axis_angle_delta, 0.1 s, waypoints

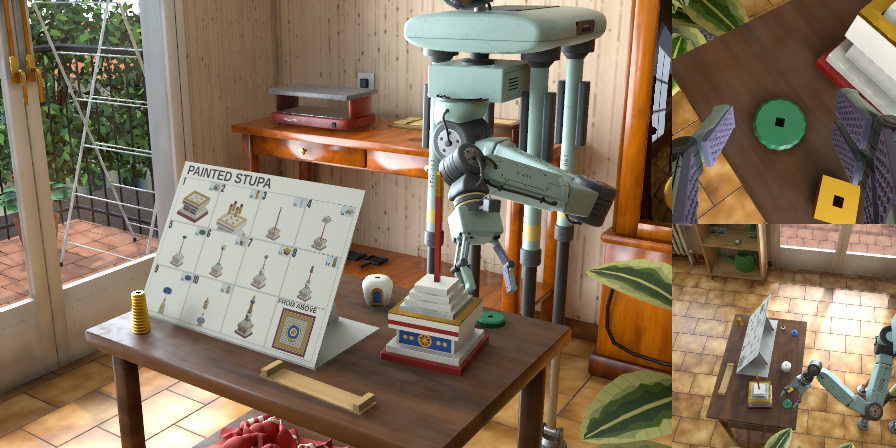R 718 316 67, 46 48 -75, 80 -59 11, 76. Base. Camera 1982 911 606, -77 -57 -29, -59 81 -2

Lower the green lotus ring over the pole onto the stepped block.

position: 0.1 0.2 -0.7; rotation: -0.05 0.00 -1.00 0.4; gripper: 6.8
base: 0.0 0.0 0.0
